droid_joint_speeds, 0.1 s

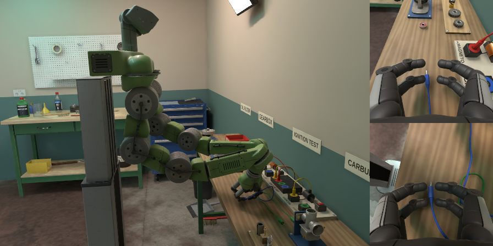R joints 1 -12 62 52 81 -134 45, 480 -82 20, -10 50 -86, 98 20 0, 13, tips 18 -15 131, 18 14 131, -18 14 131, -18 -14 131. L joints -25 18 38 37 8 -143 -109, 553 171 51, 1 77 -64, 100 -1 0, 21, tips 18 19 131, 18 -19 131, -18 -19 131, -18 19 131. Torso joints 733. Base. Camera 147 -1241 585, 8 98 -20, 100 -8 -3

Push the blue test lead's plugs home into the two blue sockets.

[0.00, 0.00, 0.00, 0.00, 0.00, 0.00, 0.00, 0.93, 0.000, 0.040, 0.000, 0.000, -0.033, -0.002, 0.000, -0.033, -0.001, 0.000, 0.033, -0.001, 0.00, 0.00, 0.00, 0.00, 0.00, 0.00, 0.00, 0.83, 0.000, 0.000, 0.000, 0.000, 0.000, 0.000, 0.000, 0.000, 0.000, 0.000, 0.000, 0.000, 0.000, 0.000, 0.000, 0.00]
